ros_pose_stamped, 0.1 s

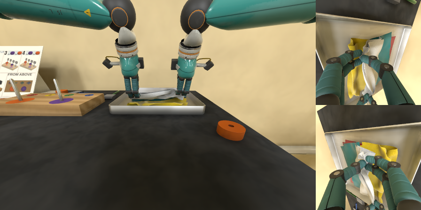R 606 -88 62, 51 0 -86, -86 0 -51, 0, tips 0 -14 143, 12 1 142, -12 -2 145. L 607 87 66, 50 0 -86, 86 -3 50, 0, tips 0 -9 140, 12 -21 145, -12 -21 145. Base. Head 0 20. Camera 192 0 157, 94 0 -34, 0 -100 0
right_pose: {position: {x: 0.6064, y: -0.0879, z: 0.0622}, orientation: {x: -0.682, y: 0.683, z: -0.186, w: 0.185}}
right_gripper: {position: 0.0000}
right_thumb: {thumb_x: 0.0000, thumb_y: -0.0144, thumb_z: 0.1431}
right_index: {index_x: 0.0115, index_y: 0.0015, index_z: 0.1419}
right_middle: {middle_x: -0.0115, middle_y: -0.0024, middle_z: 0.1453}
left_pose: {position: {x: 0.6073, y: 0.0866, z: 0.0664}, orientation: {x: 0.692, y: 0.673, z: 0.186, w: 0.183}}
left_gripper: {position: 0.0000}
left_thumb: {thumb_x: 0.0000, thumb_y: -0.0093, thumb_z: 0.1402}
left_index: {index_x: 0.0115, index_y: -0.0213, index_z: 0.1450}
left_middle: {middle_x: -0.0115, middle_y: -0.0207, middle_z: 0.1451}
base: {forward: 0.0000, left: 0.0000, turn_left: 0.000}
head: {pan: 0.001, tilt: 0.350}

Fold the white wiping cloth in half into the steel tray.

right_pose: {position: {x: 0.5964, y: -0.0879, z: 0.0563}, orientation: {x: -0.683, y: 0.684, z: -0.181, w: 0.180}}
right_gripper: {position: 0.0004}
right_thumb: {thumb_x: 0.0000, thumb_y: 0.0035, thumb_z: 0.1340}
right_index: {index_x: 0.0115, index_y: -0.0052, index_z: 0.1382}
right_middle: {middle_x: -0.0115, middle_y: -0.0180, middle_z: 0.1358}
left_pose: {position: {x: 0.5959, y: 0.0864, z: 0.0603}, orientation: {x: 0.693, y: 0.674, z: 0.181, w: 0.179}}
left_thumb: {thumb_x: 0.0000, thumb_y: -0.0212, thumb_z: 0.1313}
left_index: {index_x: 0.0115, index_y: -0.0078, index_z: 0.1401}
left_middle: {middle_x: -0.0115, middle_y: -0.0079, middle_z: 0.1400}
base: {forward: 0.0001, left: 0.0000, turn_left: 0.000}
